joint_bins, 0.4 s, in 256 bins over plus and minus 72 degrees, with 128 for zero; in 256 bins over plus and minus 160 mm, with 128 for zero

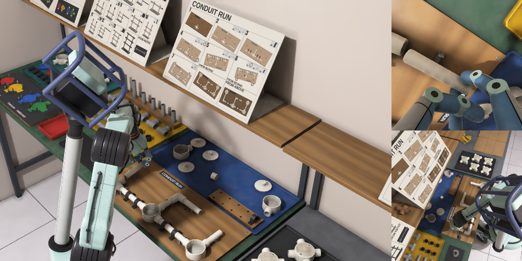R joints -66 -1 110 -24 59 53, 247 354 64, 17 7 -98, 90 39 18, 23, tips 0 27 107, 15 7 148, -15 6 148. Torso joints 17. Base. Camera -88 -1115 1294, 29 76 -58, 93 -36 0

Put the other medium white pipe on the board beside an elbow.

128 128 128 128 128 129 15 128 128 128 128 128 128 128 128 128 128 128 128 128
